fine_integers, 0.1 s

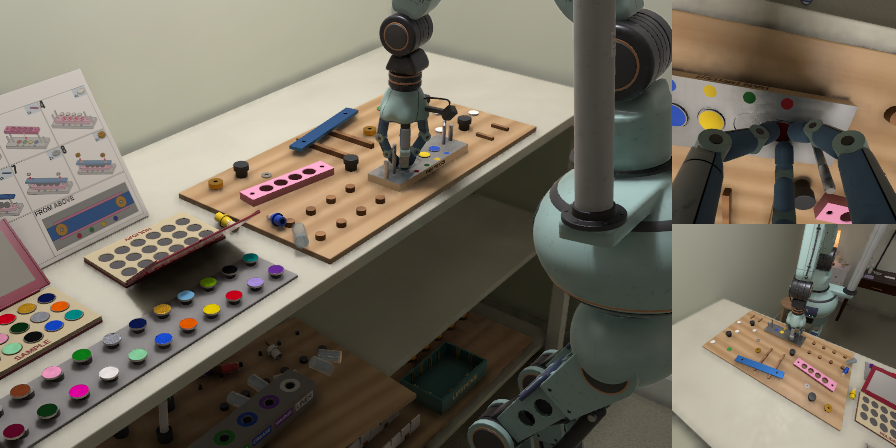R 358 34 43, 0 0 -100, 34 94 0, 10, tips 0 -13 145, 11 7 145, -11 7 145. Base. Camera -527 1275 779, 56 -66 -50, -77 -64 -1
35822,3378,4299,5489,30911,-12,1008,0,-1340,14509,1075,664,14523,-1124,672,14497,0,0,0

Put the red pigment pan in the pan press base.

35816,3377,4401,5487,30909,-12,0,0,-939,14309,475,263,14123,-524,271,14097,1,-1,0
